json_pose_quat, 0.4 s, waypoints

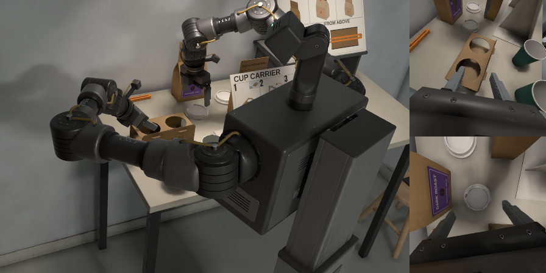R 616 -272 89, -1 -19 -98, -100 3 1, 106. L 573 1 116, -4 -74 -67, -100 8 -3, 57. Base. Camera -492 1005 1191, 50 -62 -60, -71 -70 12
{"right": {"position": [0.616, -0.272, 0.089], "rotation": [0.071, 0.694, -0.714, 0.064], "gripper": 0.106}, "left": {"position": [0.573, 0.001, 0.116], "rotation": [0.287, 0.616, -0.676, 0.285], "gripper": 0.057}, "base": [0.000, 0.000, 0.000]}

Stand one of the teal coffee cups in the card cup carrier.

{"right": {"position": [0.616, -0.274, 0.074], "rotation": [0.076, 0.695, -0.711, 0.073]}, "left": {"position": [0.440, 0.047, 0.161], "rotation": [0.258, 0.647, -0.672, 0.252], "gripper": 0.102}}
